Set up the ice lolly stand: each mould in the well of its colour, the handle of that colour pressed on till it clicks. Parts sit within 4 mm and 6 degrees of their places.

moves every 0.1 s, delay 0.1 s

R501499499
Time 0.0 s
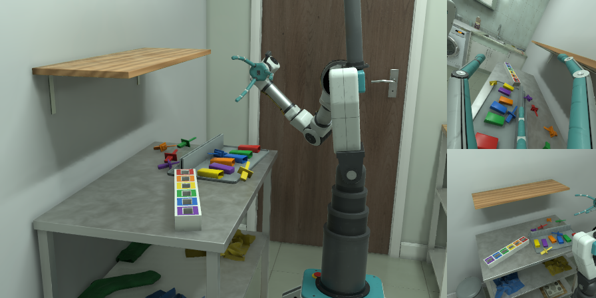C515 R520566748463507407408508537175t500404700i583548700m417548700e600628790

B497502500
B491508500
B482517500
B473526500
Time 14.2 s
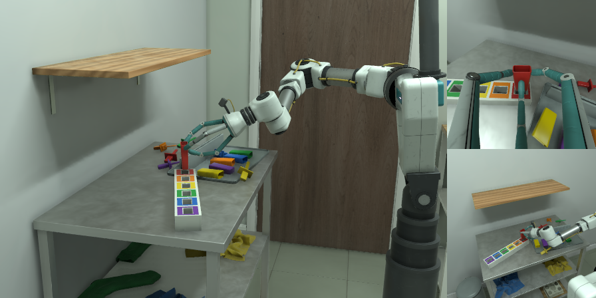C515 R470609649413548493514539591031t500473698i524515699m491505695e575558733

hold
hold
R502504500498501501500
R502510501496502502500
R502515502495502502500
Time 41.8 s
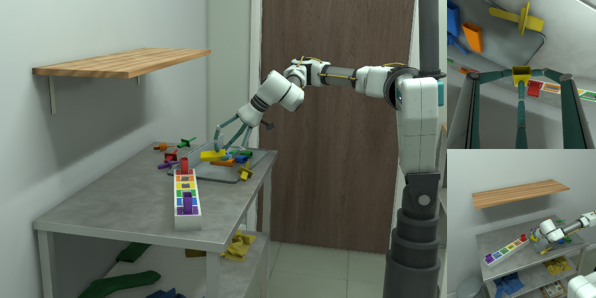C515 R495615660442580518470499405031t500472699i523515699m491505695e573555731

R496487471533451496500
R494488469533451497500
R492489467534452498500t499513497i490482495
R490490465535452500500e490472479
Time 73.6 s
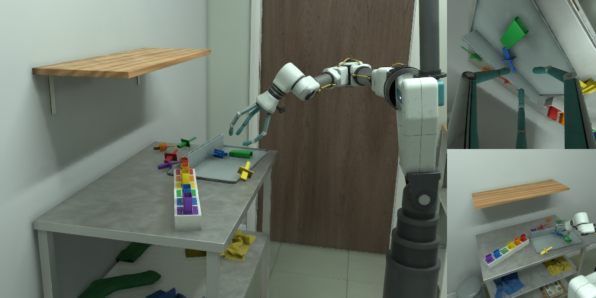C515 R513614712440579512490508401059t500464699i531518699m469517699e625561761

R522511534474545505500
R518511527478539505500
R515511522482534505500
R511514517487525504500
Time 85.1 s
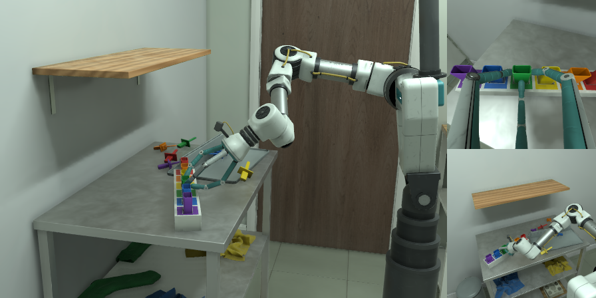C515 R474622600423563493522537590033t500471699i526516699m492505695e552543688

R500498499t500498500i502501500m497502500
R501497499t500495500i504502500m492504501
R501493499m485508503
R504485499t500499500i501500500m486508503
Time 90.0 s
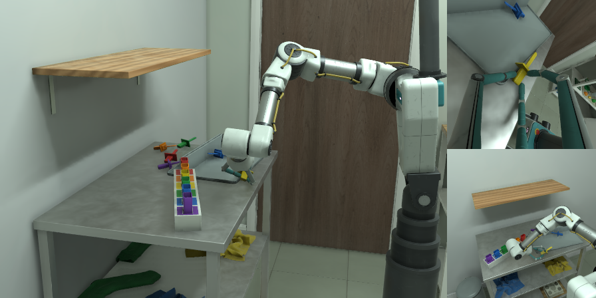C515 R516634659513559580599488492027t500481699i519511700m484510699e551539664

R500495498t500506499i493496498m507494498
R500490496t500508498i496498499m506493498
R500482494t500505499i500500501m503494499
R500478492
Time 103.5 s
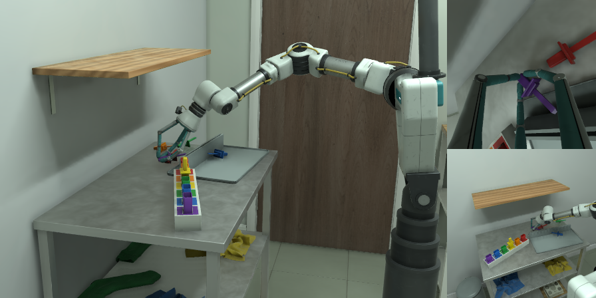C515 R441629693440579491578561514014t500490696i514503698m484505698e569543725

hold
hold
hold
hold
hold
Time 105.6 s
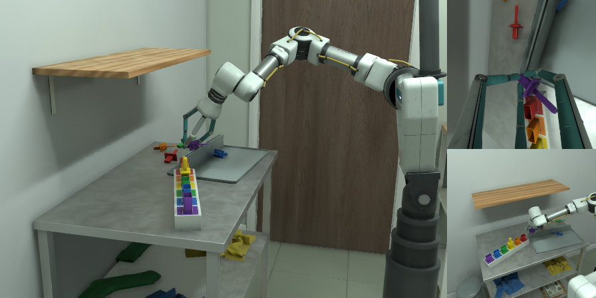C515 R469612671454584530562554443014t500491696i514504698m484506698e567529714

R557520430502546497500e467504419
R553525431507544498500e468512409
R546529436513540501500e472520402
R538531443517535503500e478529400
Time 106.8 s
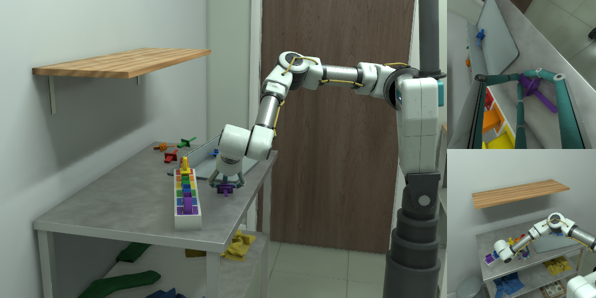C515 R499635636493567574499574432017t500490696i516504698m483506699e550546653

Rt500497500i502501500m498501500
R501500499t500496501i503502500m497502500
Rt500495501i503503500m498502500
Rt500493502i502504500m499503500
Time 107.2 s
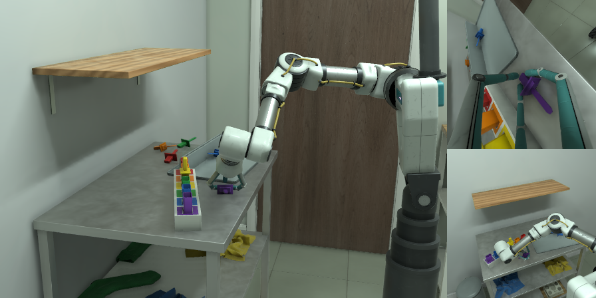C515 R499635636492567574499574432024t500486697i518506699m480508699e550547653

Rt500494502i501504501
R501497500t500495502i501503501
R501494500i501502501m500501501
R501487498
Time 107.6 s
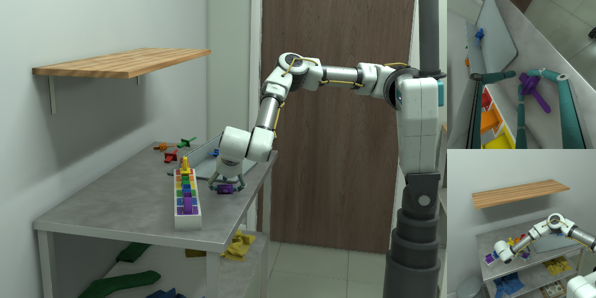C515 R499635636492567573499574432032t500478699i520511699m480511699e550547653

R501480495t500499500
R501475494496498499500i500501500
R501475495492496496500e502480517
R501479499485493493500e502476534
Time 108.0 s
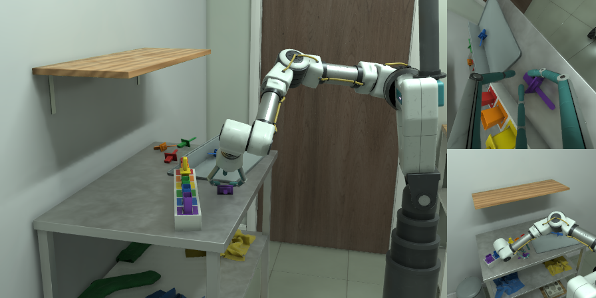C515 R499630634492569572500572431034t500477699i520512700m480511700e551544653

R501485503479489490500
R501490506474486489500
R501492508471484489500
R501493508470483490500
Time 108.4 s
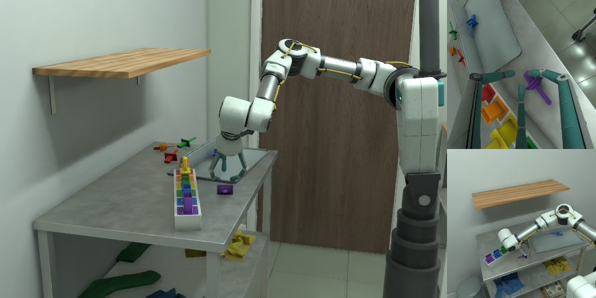C515 R499627634492583555515555418034t500477699i520512700m480511700e551537666

R500493508469482491500
R500494509469481492500
R500496509469480493500e518512571
R500497509470479495500e520518567
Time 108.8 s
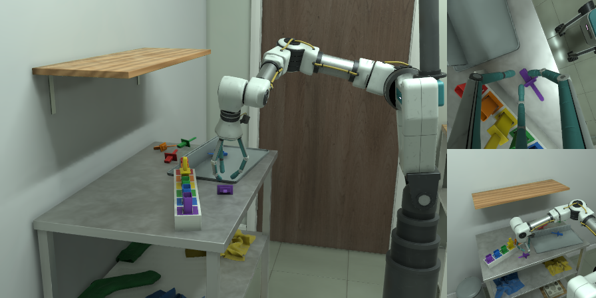C515 R499626635494597523537524410034t500477699i520512700m480511700e554537690

R500497509470479497500e522523563
R500498508470479498500e524529560
R499498509469479500500e525532555
R499499509469479501500
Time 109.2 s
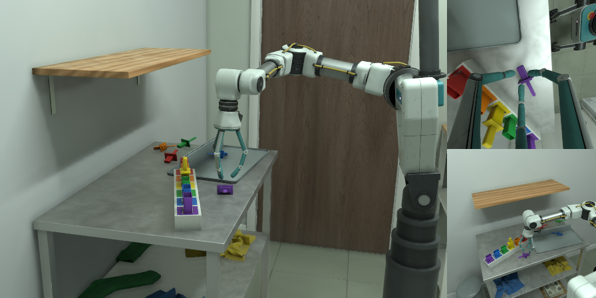C515 R499626635497599490557493418034t500477699i520512700m480511700e561543710

R499500508469480503500
R499501508469481504500
R499502508469481506500
R499502507470483507500
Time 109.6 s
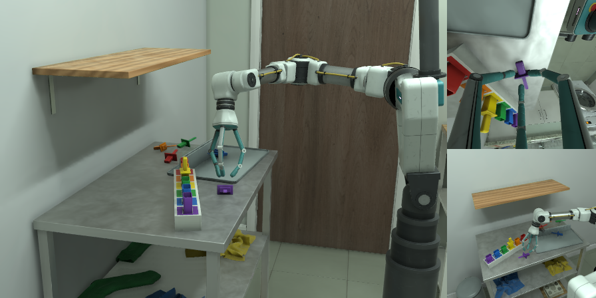C515 R499626636500590457573471438034t500477699i520512700m480511700e568554725

R500502507472485508500
R500502505476487507500
R500502504479489507500e512530509
R500502502483492506500
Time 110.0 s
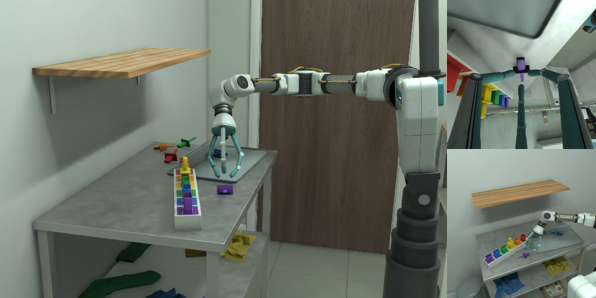C515 R499626637503574433584462461034t500477699i520512700m480511700e575567732

R500503501487494505500
R500502501491496504500
R501501500495498502500
hold
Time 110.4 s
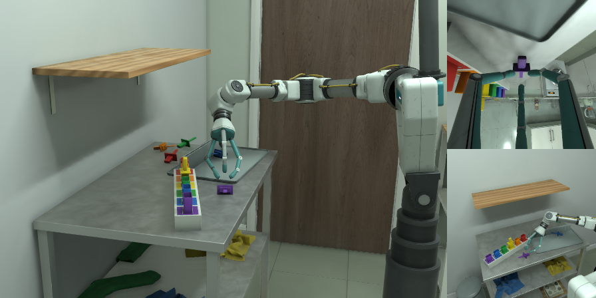C515 R499626637504564423588461473034t500477699i520512700m480511700e577573734

hold
hold
R503506498500502500500
R505513497500504500500
R505518496500504500500
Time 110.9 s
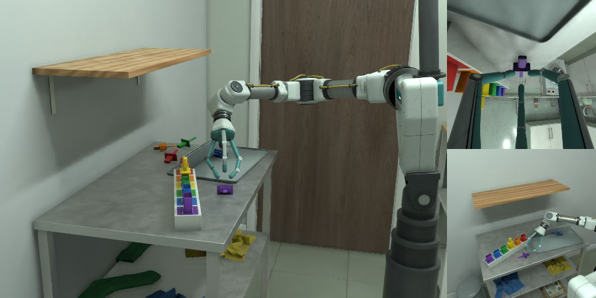C515 R499626637504563423588461473034t500477699i520512700m480511700e578574734

R504519496500503500500
R502517496500502500500
R502515496e501506499
R501511497
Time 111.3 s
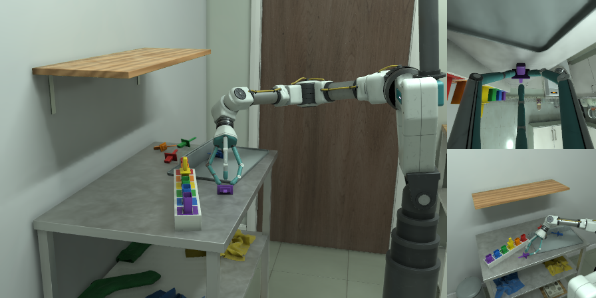C515 R500631636501563422587461470034t500477699i520512700m480511700e580578735

R501509497
hold
hold
hold
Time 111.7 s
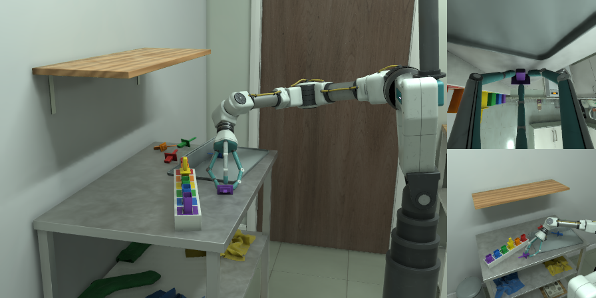C515 R500636635501563422587461470034t500477699i520512700m480511700e580579735

Rt500502500i497498500m503498500
Rt500508500i492495500m508496500
Rt500511500i490494499m501500499
Rt500501499i498499499m505497498
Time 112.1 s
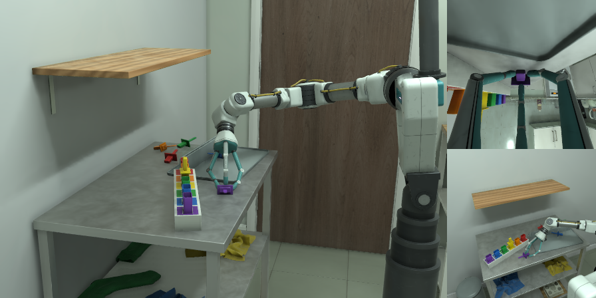C515 R500636635501563422587461470029t500479700i517510700m480511701e580579735

Rt500503497i494495496m511494496
Rt500505497i492492495m513492496
R500499499t500504498i494495497m510494497
R500495500t500507499i494494498m504497499
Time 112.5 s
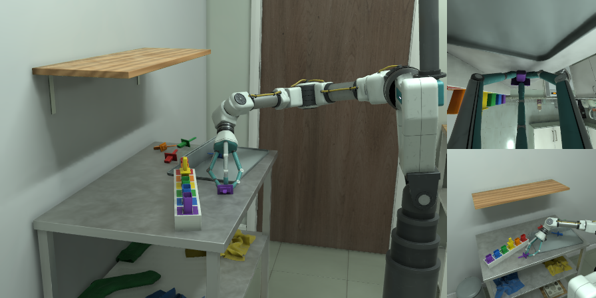C515 R500636635501563422587461470019t500481698i513509698m489507697e580579735

R500489501t500504500i498496500m499501501
R501482502i498495500
R501477503i497494499
R501475503t500506499i495493498m501499500
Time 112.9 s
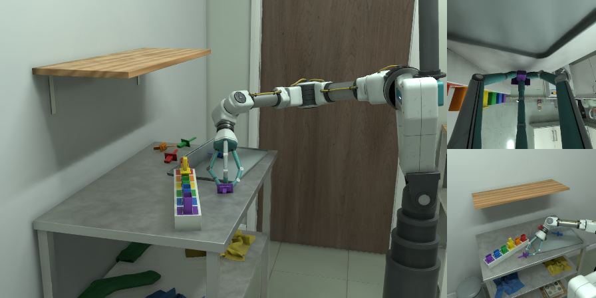C515 R500634636501563422587461469018t500482699i513510699m491505697e580578735

R501476503
R501483502
hold
hold
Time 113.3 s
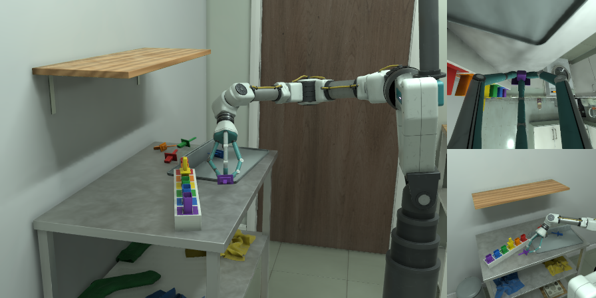C515 R500628637501563422587461469016t500482699i513510699m492505697e580575736

hold
hold
R499489494501499502500e497493499
R498481488502498506500e495488498
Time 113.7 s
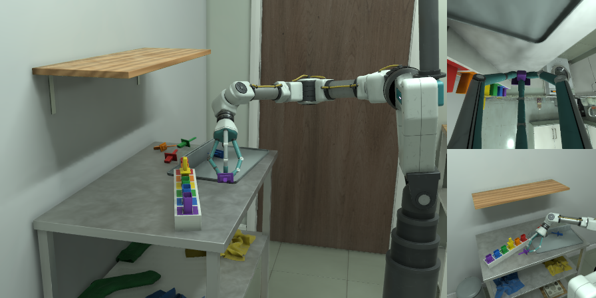C515 R500626637501563422587461469016t500482699i513510699m492504697e580575736

R496474479506495514500
R496473473510491522500
R494471465515487531500
R492470458518484536500e484474487
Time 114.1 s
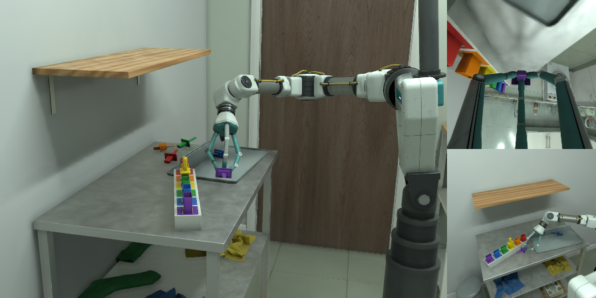C515 R498619632496568427593477473016t500482699i513510699m492504697e579570736

R490468450521481539500i495492498e477470479
R488466443523479540500t500507498i494491498m502499500e472467470
R487466437525478539500t500508498i492490497m503498499e467466460
R486466433526477538500t500509497i490490496m504498498e465465451
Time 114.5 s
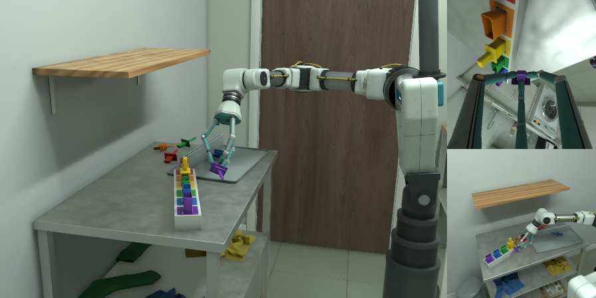C515 R493611618479578441598521493015t500482699i513510700m493504697e572562730

R485467431527477536500t500510497i489489495m505498498e464463442
R484468430529477535500t500512496i488487494m505497498e466460434
R484470430531477534500i487486494m505497498
R485472432533477533500
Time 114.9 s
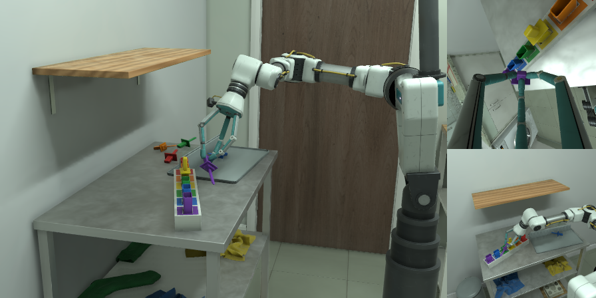C515 R487601598461581457580553527012t500483699i512510699m496502696e561550712

R486476435534477531500
R487480440535478529500m503498499
R490485448535480526500
R492489457533483523500i488485494
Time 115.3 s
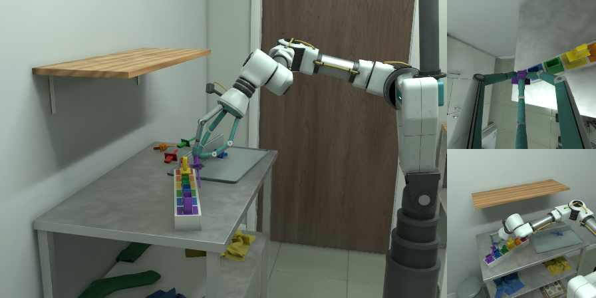C515 R481594580443578474550558565012t500483699i512510699m496502696e553537688

R494493466530485519500
R496497474526488516500
R497501480520491512500t500508498i493488496m499502501
R498504484515494509500
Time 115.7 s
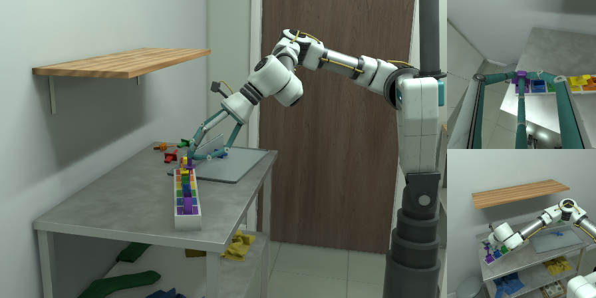C515 R478592570431571488527541587012t500483699i513510699m496502696e553529668

R499504490i493487496
Rt500509497
Rt500506498i496491497m495503501
Ri496492498m496501501
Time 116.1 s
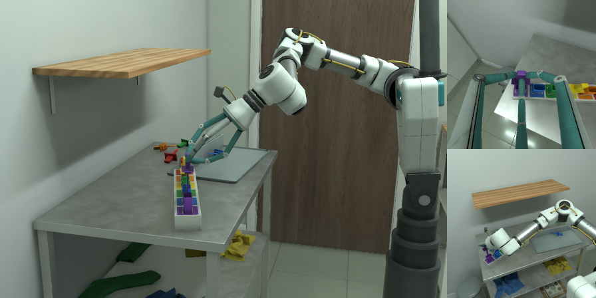C515 R477593567427568493522534592014t500483699i513510699m495504696e554528660

R501499499500499500500
hold
hold
R501506500500500500500
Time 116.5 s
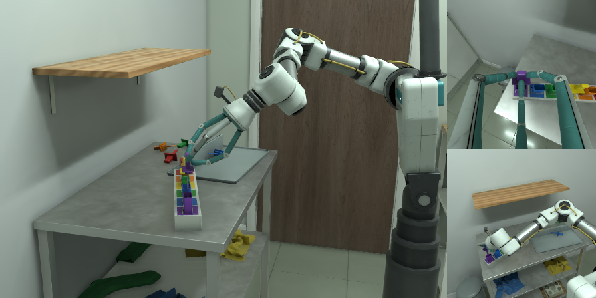C515 R477593567427568492521533592017t500483699i514510700m491505697e554528660

R500513500501501500500
R500520500
R500523499501501500500
R500524499
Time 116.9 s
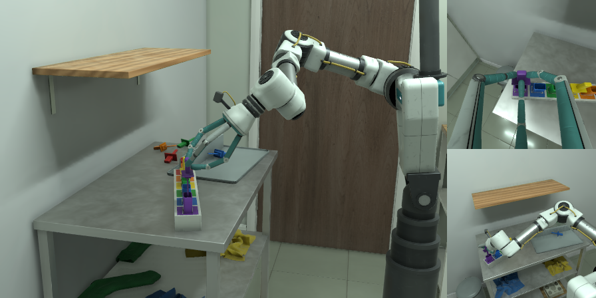C515 R477597567427568493522533592017t500483699i514510700m491505697e553530660

R501524499
R501523499
R501521500
R501517500
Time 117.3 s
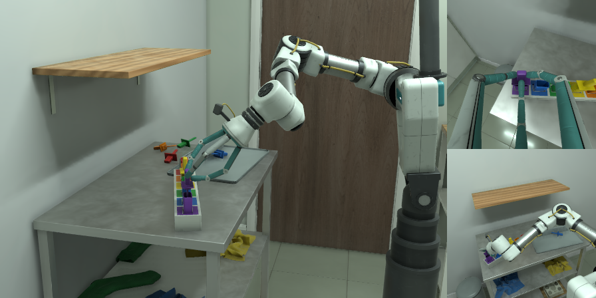C515 R477605567427568494522533592017t500483699i514510700m491505697e552534659

R501514500
R501511500
R501509499
R501508499
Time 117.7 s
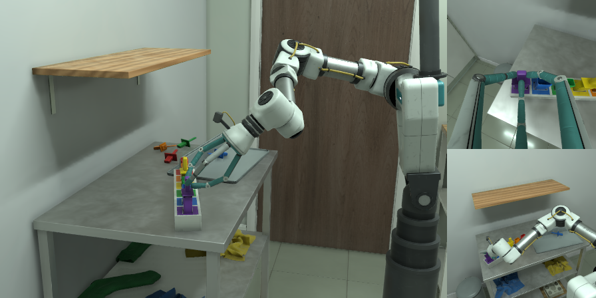C515 R477610567427568494522533592017t500483699i514510700m491505697e552537658

R501509499
R501510499
R501513499t500507498i492491496m502499499
R502514499t500508498i489491496m504498499
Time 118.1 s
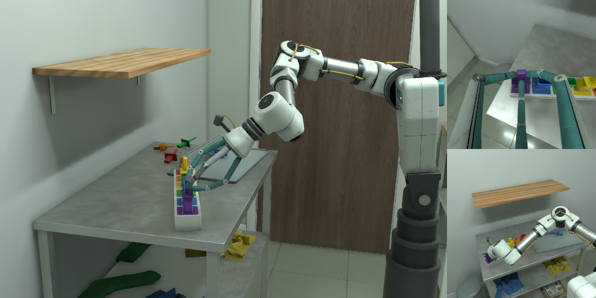C515 R477611567427568494522533592017t500482699i516508700m491505697e551538658

R502513499i487490495m505497498
R503512499t500510497i486489494m505497498
R503513499t500511496i485488493m504498498
R503514499t500512496i485488494m503498499
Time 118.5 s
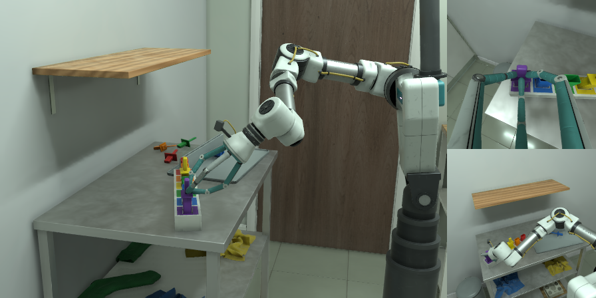C515 R477615567427568493522533592012t500483699i514509699m497501695e551540658

R503516499e499506497
R503515499i485489495
Ri484491495m498501501
Rm498501501
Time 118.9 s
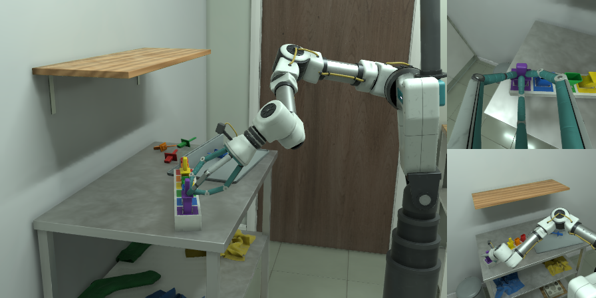C515 R478617568426567493522533592013t500482698i516507699m503498692e551541658

hold
hold
R501504498t500506499i491496498m499501501
R501498498t500499500i500499500m500500501
R501496498i501500500m499500500
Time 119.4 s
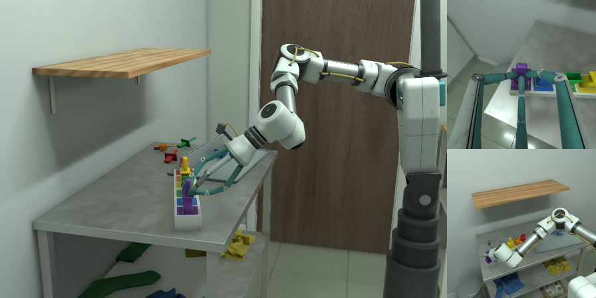C515 R478617568426567493522534592013t500482698i515508699m503499692e551541658

R501495499t500499500i501500500m498501500
R501495499t500498500i501501500m497502500
R501495499t500497500i502501500m497502501
R501494499
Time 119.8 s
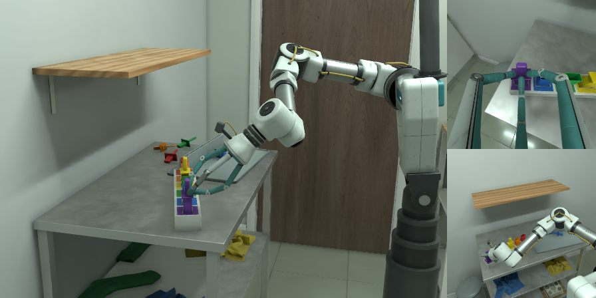C515 R478616567427568493522533592015t500479699i518509700m501500692e551540658

R502492499t500500499m496502501
R506485500t500501500m489506503
R512478502500501500500t500499501i501501500m485509505
R518471514497502499500m487508505
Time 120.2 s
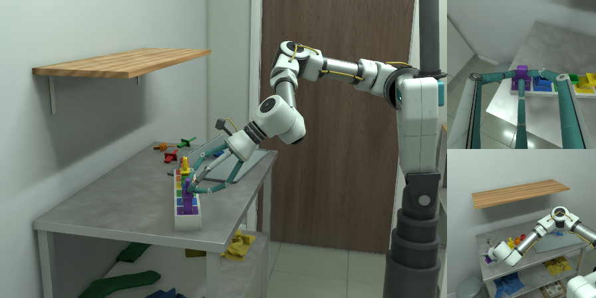C515 R478614567427568494522533592020t500478698i519510700m495503694e551538658

R522470529493505498500i501501500m491505503
R520474551481511496500
R518482570470518493500
R515490584462523491500m499501500
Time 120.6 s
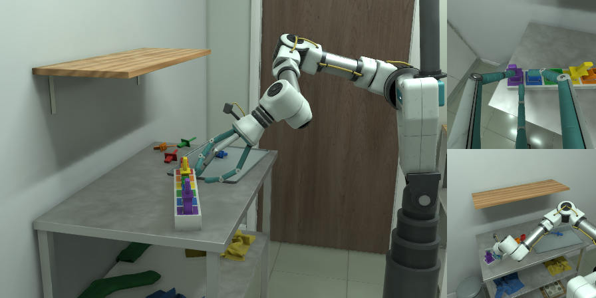C515 R484605577428569491529542586033t500477699i520511700m481511699e552533668

R513495590460525489500
R512499592461525488500
R511501592463524488500
R511504592466523488500
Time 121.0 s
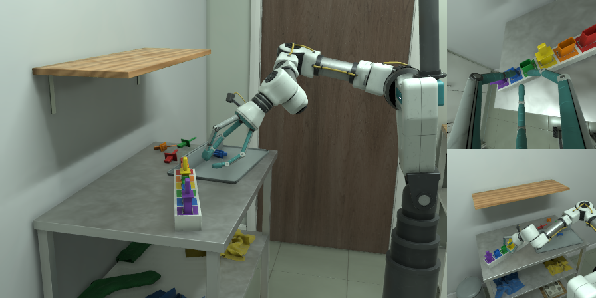C515 R488603604433571479554567552033t500477699i520511700m480512699e557542703

R510506591468522488500
R510507591470522487500
R510507590471521487500
R510508590472520487500
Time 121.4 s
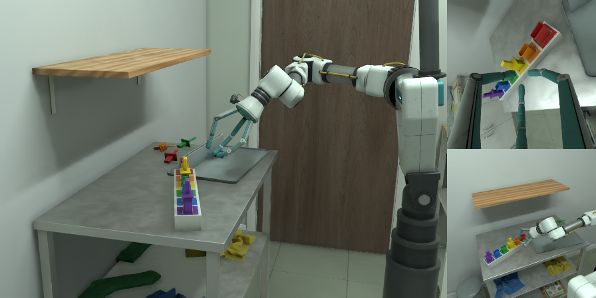C515 R491605628436571471569570517034t500477699i520511700m480512699e575553733

R510508590473520487500e579513555
R509509591474520486500e578507546
R509509590474520486500e575503537
R509510590474520485500
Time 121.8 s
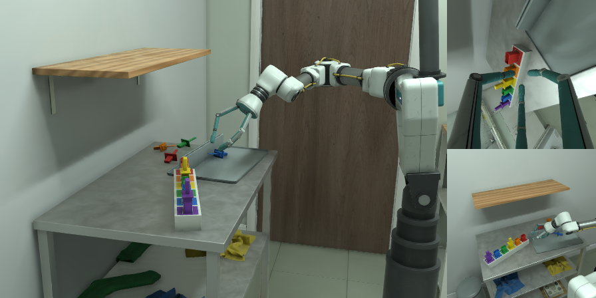C515 R494608660439570463579556477034t500477699i520511700m480512699e599559751

R509511590473520485500
R509511590473520484500
R508512590473521483500t500499500
R508512589472522481500
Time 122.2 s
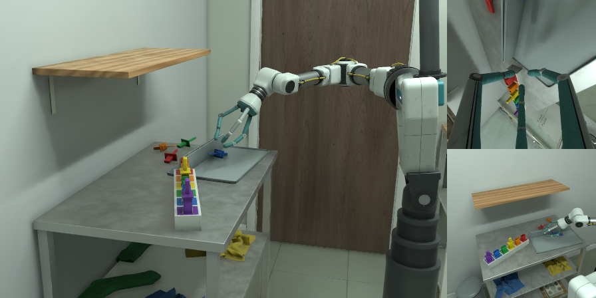C515 R497612684442568456579535450034t500477699i520511700m480512699e620560760

R509514588471523479500
R508515583470524478500e516500503
R507515575471524477500
R505516564474521479500
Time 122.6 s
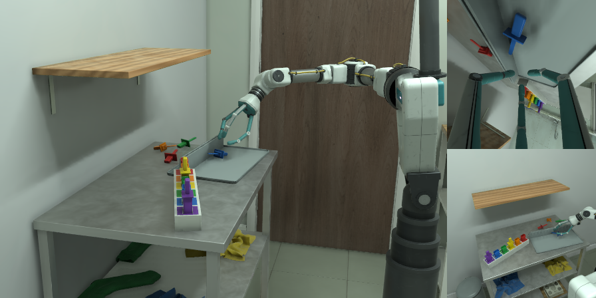C515 R499617715445566449565495424034t500476699i520511700m480512699e630560762

R504516553478518481500
R502517538484514486500
R500517525489509491500
R500512513495505495500
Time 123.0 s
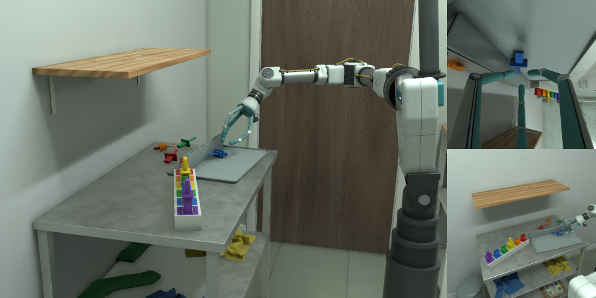C515 R500623732447563444546465418034t500476699i520511700m480512699e630561762

R500507506
hold
hold
R501499498500500500500
hold
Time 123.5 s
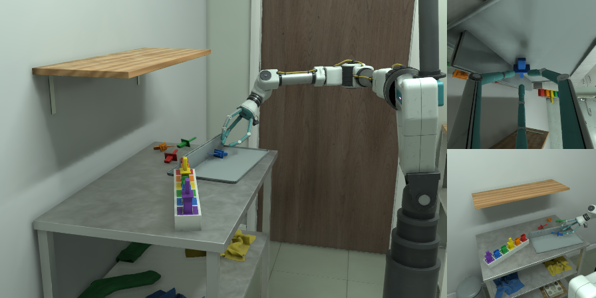C515 R500625734447563443542461418034t500476699i520511700m480512699e628562762

R501498498
R500499498
R499505497
R498511496
R498516495
R498517494
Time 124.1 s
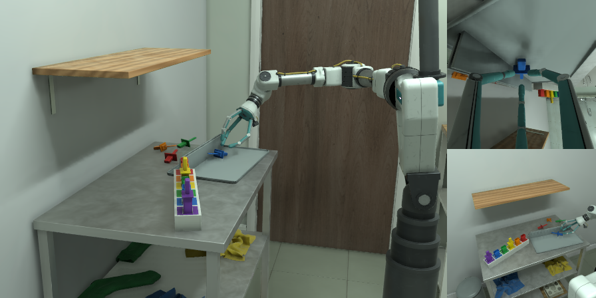C515 R499627734447563443542461418034t500476699i520511700m480512699e628563762

R498516495
R497513495
R498511496
R499508497
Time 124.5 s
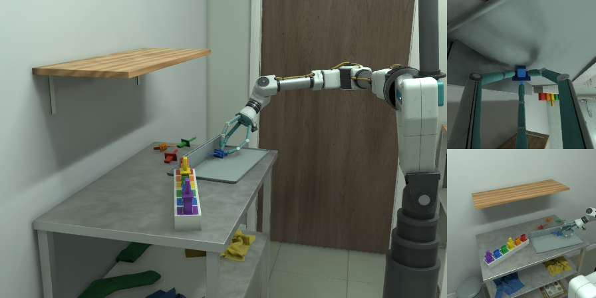C515 R499632732447563443542461418034t500476699i520511700m480512699e626565761

R500504498
R500501498
hold
Rt500502500i497499500m502499500
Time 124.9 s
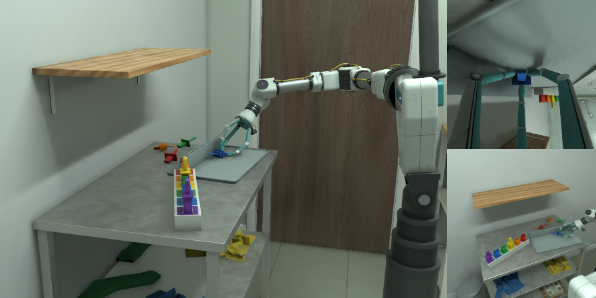C515 R498635732447563443542461418034t500476699i520511700m480512699e625565761

Rt500508500i492496500m507496500
Rt500511500i489494500m510494500
Rt500510500i499499500m499500500
Rt500502498i494496497m507496497
